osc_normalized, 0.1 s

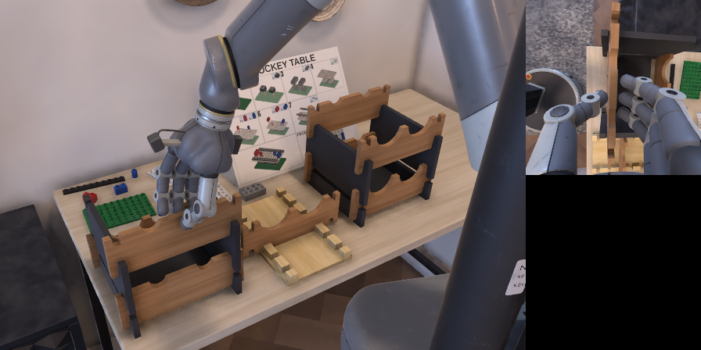R 442 364 236, -4 33 -94, 94 32 7, 17, tips 0 -21 176, 30 19 179, 0 19 178, -30 19 178. Camera -296 370 797, 82 -16 -56, -19 -98 0

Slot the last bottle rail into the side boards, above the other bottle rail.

[0.008, -0.008, 0.110, 0.000, 0.000, 0.000, 0.78, 0.000, 0.000, 0.000, 0.000, 0.000, 0.000, 0.000, 0.000, 0.000, 0.000, 0.000, 0.000]
